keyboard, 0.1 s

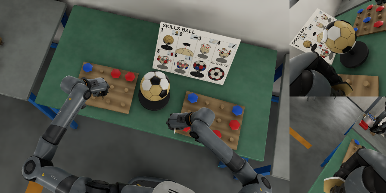R 145 1358 310, 1 100 0, -98 1 20, 0, tips 17 39 123, 24 54 125, 6 54 125, -14 43 56. L -207 1315 467, -1 100 1, -88 -1 -47, 0, tips 17 -39 123, 24 -53 125, 6 -56 125, -14 -42 56. Base. Camera 2334, 0 95 33, 100 0 0

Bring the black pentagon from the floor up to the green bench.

R> a11 r5 w9 q2 L> r7 w11 q1
